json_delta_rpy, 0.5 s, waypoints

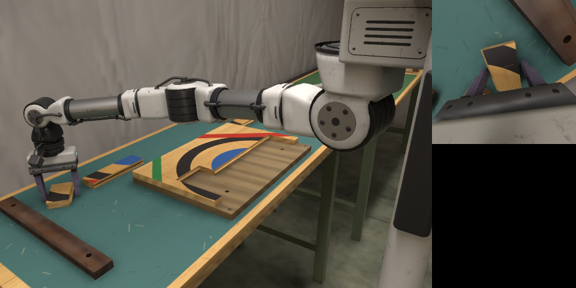R 919 157 16, 0 0 -100, 63 78 0, 72. Base. Camera 92 566 488, 55 -74 -39, -81 -59 -3

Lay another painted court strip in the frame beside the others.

{"arm": {"position": {"x": 0.0, "y": 0.0, "z": -0.1}, "grip": 0.17}}
